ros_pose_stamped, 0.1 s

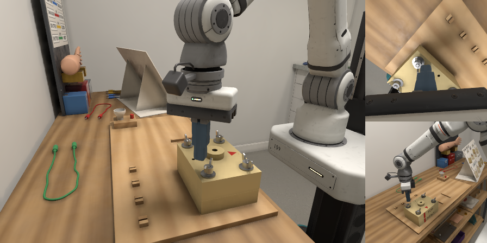R 540 169 124, 0 0 -100, 74 -68 0, 0. Camera 692 520 328, -30 -89 -35, -95 32 0
pose: {position: {x: 0.5397, y: 0.1685, z: 0.1241}, orientation: {x: -0.916, y: -0.401, z: 0.002, w: 0.001}}
gripper: {position: 0.0000}

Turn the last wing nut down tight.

pose: {position: {x: 0.5328, y: 0.1637, z: 0.1148}, orientation: {x: -0.909, y: -0.417, z: 0.002, w: 0.001}}
